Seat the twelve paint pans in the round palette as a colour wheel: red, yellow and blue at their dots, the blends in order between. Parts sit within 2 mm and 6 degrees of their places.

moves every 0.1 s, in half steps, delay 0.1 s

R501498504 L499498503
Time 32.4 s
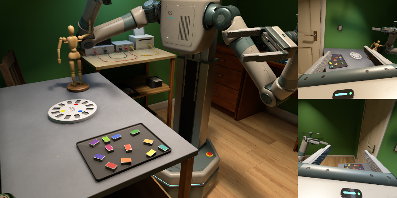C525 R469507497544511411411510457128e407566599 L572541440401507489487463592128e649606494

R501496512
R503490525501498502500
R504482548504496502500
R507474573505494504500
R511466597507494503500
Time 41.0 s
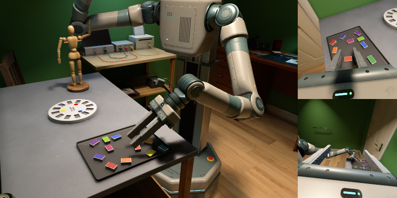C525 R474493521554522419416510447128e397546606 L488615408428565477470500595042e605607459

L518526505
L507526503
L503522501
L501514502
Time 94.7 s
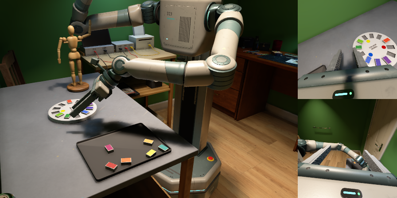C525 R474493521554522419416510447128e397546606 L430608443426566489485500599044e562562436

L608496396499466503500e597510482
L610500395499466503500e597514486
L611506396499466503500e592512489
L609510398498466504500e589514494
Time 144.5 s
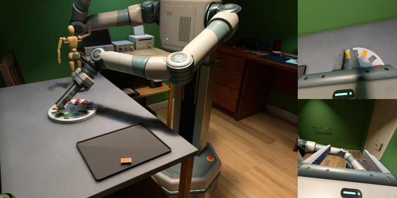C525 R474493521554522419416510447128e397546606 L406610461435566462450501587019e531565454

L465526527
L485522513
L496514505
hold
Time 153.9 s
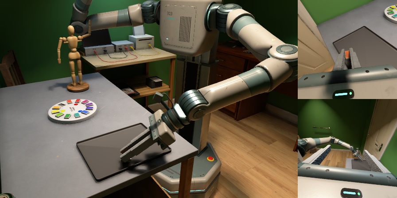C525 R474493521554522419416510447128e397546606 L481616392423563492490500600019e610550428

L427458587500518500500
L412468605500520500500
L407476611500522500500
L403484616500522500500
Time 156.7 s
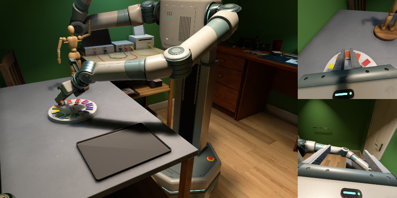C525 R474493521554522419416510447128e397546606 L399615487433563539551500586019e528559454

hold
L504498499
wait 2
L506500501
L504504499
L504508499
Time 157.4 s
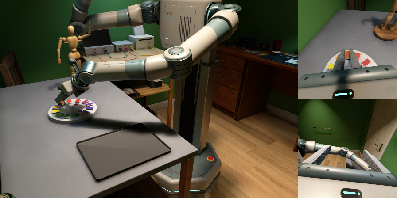C525 R474493521554522419416510447128e397546606 L399615487433563539551500586019e529559454

L503510501
L503512501
L503512501
L503510501
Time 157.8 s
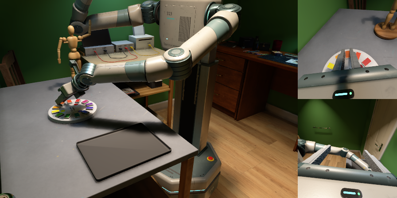C525 R474493521554522419416510447128e397546606 L399617487433563540551500586019e529560454

hold
hold
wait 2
L504502499498500501510
L504502499498500501508
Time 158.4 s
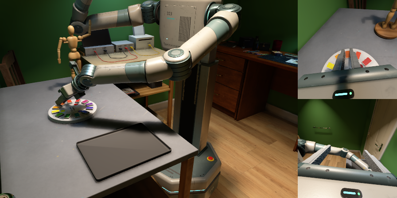C525 R474493521554522419416510447128e397546606 L399618487433563540551500586019e528561455

hold
hold
L504490502
L503472501
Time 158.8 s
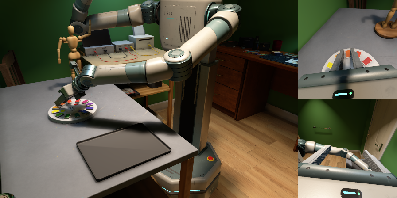C525 R474493521554522419416510447128e397546606 L399618487433563539551500586027e529561455

L509450499500498500500
L520430494500494500500e516446467
L545422484500488500500
L573418471499478498500
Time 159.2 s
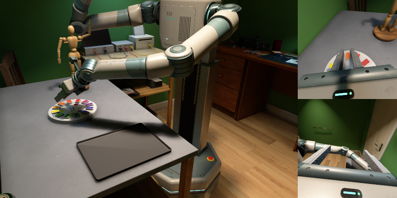C525 R474493521554522419416510447128e397546606 L401611486432563538549501587027e530557452

L599422460501470497540
L616430456501466497540
L618440457502466499540
L610452462502468499540
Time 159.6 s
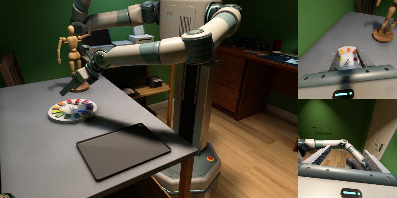C525 R474493521554522419416510447128e397546606 L415600480428564526535501594081e542541440

L592464468502474499538
L569474474500480500500
L546484483500486500500
hold
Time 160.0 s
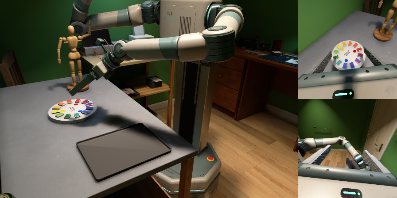C525 R474493521554522419416510447128e397546606 L429594475425564516521500598126e556537432

hold
hold
hold
hold
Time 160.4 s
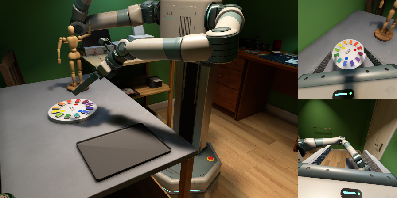C525 R474493521554522419416510447128e397546606 L431594474425564514519500598126e559538431

hold
hold
hold
hold
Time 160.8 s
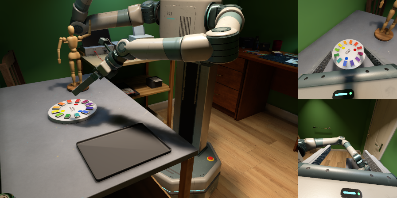C525 R474493521554522419416510447128e397546606 L431594474425564514519500598126e559538431

hold
hold
hold
hold
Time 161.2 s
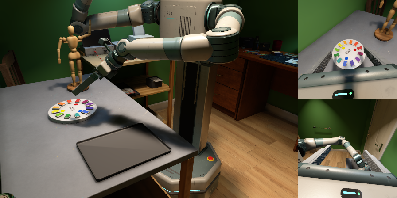C525 R474493521554522419416510447128e397546606 L431594474425564514519500598126e559538431

done
